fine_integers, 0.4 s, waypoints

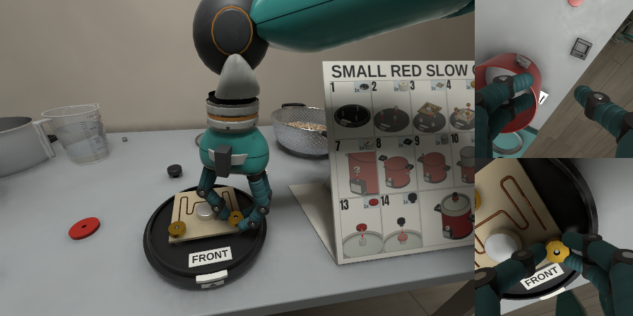R 406 -36 54, 0 0 -100, -40 -92 0, 15, tips 0 -15 144, 12 16 146, -12 17 146. L 440 369 303, 0 0 -100, -87 -49 1, 40, tips 0 29 146, 12 -28 147, -12 -28 146. Base. Head -8 29. Camera 198 -12 271, 87 -12 -48, -14 -99 0
40630,-3646,5405,30726,-6404,-5,1450,0,-1531,14434,1151,1580,14564,-1151,1678,14607,43965,36904,30281,27089,-15789,-24,3971,0,2900,14571,1151,-2767,14694,-1152,-2794,14638,0,0,0,-1378,5047

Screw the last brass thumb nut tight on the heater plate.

40690,-3957,5531,25244,-18653,-16,25,0,-431,14034,1152,989,14371,-1151,882,14306,43985,36894,30296,27089,-15789,-30,3968,0,2906,14567,1152,-2776,14688,-1151,-2803,14632,3,-14,0,-1374,5047
